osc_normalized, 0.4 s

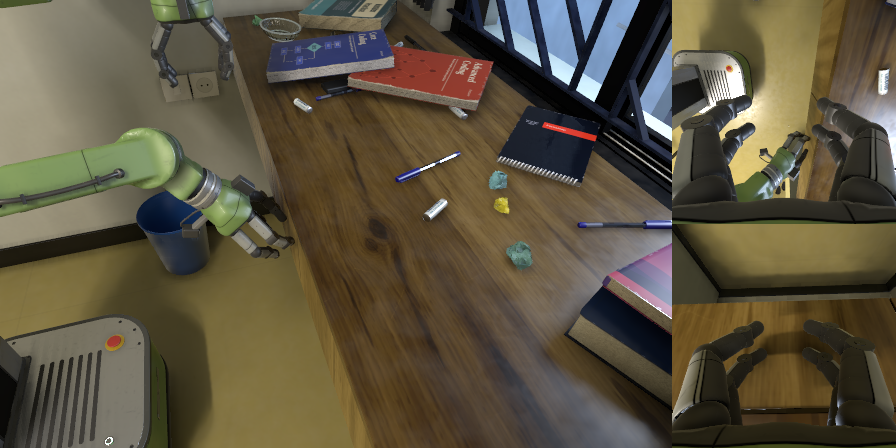R 571 -70 710, 63 0 -78, 1 100 0, 43, tips 18 -30 146, 18 30 146, -18 30 146, -18 -30 146. L 497 163 916, 0 0 -100, 100 0 0, 72, tips 18 44 147, 18 -44 147, -18 -44 147, -18 44 147. Base. Camera 508 -619 1256, 22 69 -69, 95 -30 0

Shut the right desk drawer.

[-0.103, 0.001, 0.024, 0.000, 0.000, 0.000, -0.06, 0.000, -0.084, 0.000, 0.000, 0.083, 0.001, 0.000, 0.105, -0.005, 0.000, -0.103, -0.006, 0.005, 0.000, -0.003, 0.000, 0.000, 0.000, -0.14, 0.000, 0.000, 0.000, 0.000, 0.000, 0.000, 0.000, 0.000, 0.000, 0.000, 0.000, 0.000, 0.000, 0.000, 0.000]
